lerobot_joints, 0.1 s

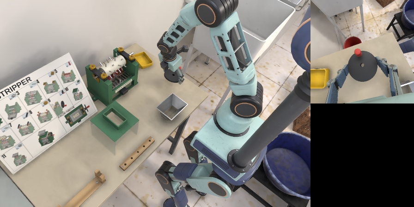R joints -23 32 -29 126 -15 28 105, 399 -120 834, -5 -37 -93, -100 9 2, 95. Torso joints 319. Base. Camera -7 683 1749, 31 -52 -80, -75 -64 13
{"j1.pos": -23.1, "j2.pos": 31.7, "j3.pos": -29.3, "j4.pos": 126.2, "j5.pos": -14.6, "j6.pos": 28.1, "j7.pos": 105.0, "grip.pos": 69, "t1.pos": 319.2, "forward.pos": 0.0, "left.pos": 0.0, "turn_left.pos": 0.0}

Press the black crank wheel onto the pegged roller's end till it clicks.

{"j1.pos": -8.8, "j2.pos": 27.6, "j3.pos": -19.4, "j4.pos": 121.0, "j5.pos": -6.2, "j6.pos": 33.4, "j7.pos": 90.6, "grip.pos": 62, "t1.pos": 319.2, "forward.pos": 0.1, "left.pos": 0.0, "turn_left.pos": 0.0}
